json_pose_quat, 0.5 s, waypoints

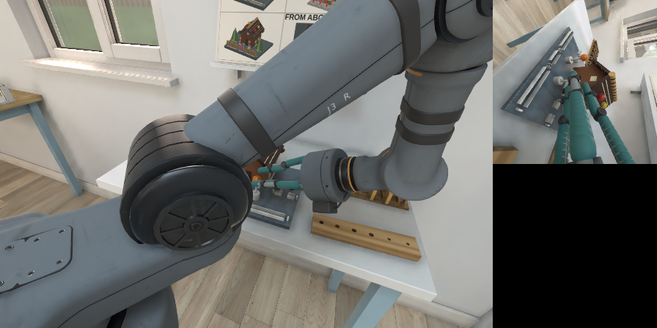R 470 -92 906, 26 83 -49, -28 56 78, 30. Base. Camera 48 -207 1248, 77 29 -56, 36 -93 1
{"arm": {"position": [0.470, -0.092, 0.906], "rotation": [0.186, -0.064, 0.862, 0.467], "gripper": 0.030}, "base": [0.000, 0.000, 0.000]}

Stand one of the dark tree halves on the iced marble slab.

{"arm": {"position": [0.472, -0.150, 0.966], "rotation": [0.211, 0.018, 0.902, 0.376]}, "base": [0.000, 0.001, 0.000]}
